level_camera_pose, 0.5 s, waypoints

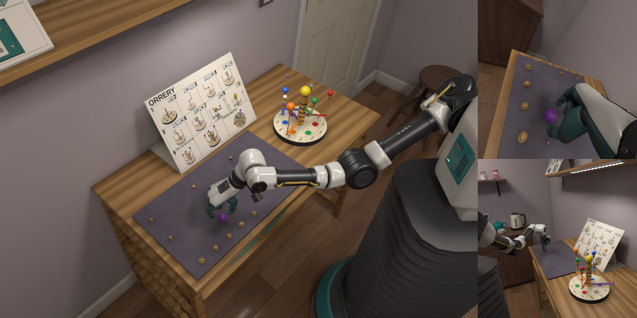R -52 1045 696, 0 100 0, -96 1 -29, 27, tips 15 18 124, 15 76 125, 6 43 74, -10 40 66, -21 39 59. Base. Camera 1902, 0 75 67, 100 0 0
R487761424500600500404501471027t500500500i500500500m500500500r500500500l500500500 B500500500

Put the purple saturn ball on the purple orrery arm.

R487765423500600500404500471026t500502500i500498500m500500499l499500499
